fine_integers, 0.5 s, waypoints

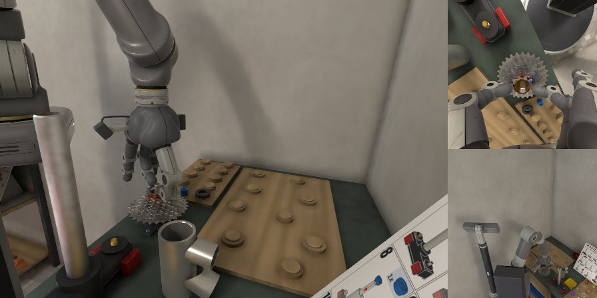R 338 -219 81, 0 0 -100, -20 98 0, 36, tips 0 -31 158, 30 104 173, 0 28 160, -30 101 173. Camera 259 -678 320, 43 85 -31, 90 -44 4
33835,-21930,8108,3187,-31250,20,3556,0,-3109,15784,3034,10367,17261,0,2777,15994,-3034,10069,17318

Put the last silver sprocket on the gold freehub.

33701,-21912,7782,3375,-31902,-275,2079,0,-2815,15686,3034,10356,17268,0,2317,15845,-3034,10035,17321
